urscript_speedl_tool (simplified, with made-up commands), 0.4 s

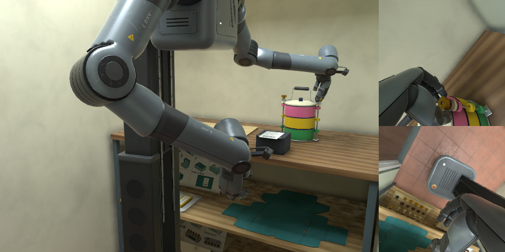R 157 358 880, 46 36 81, -38 91 -19, 35, tips 17 21 124, 26 72 125, 6 73 124, -15 73 121. L 592 200 1492, -26 96 14, -51 -1 -86, 25, tips 17 -26 123, 25 -68 125, 6 -67 124, -14 -43 57. Base. Camera 1244, 0 21 98, 100 1 0

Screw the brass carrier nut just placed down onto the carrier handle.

right: speedl(in_tool([0.000, 0.000, 0.000, 0.00, 0.00, 0.00]), a=5)
right: rq_move(163)
right: set_thumb([0.000, 0.000, 0.000])
right: set_index([0.000, 0.000, 0.000])
right: set_middle([0.000, 0.000, 0.000])
right: set_ring([0.000, 0.000, 0.000])
left: speedl(in_tool([-0.001, -0.004, -0.004, -0.38, 0.00, -1.25]), a=5)
left: rq_move(184)
left: set_thumb([0.000, 0.003, 0.000])
left: set_index([0.000, 0.000, 0.000])
left: set_middle([0.000, -0.003, 0.000])
left: set_ring([0.000, 0.003, 0.010])
set_base([0.000, 0.000, -0.002])
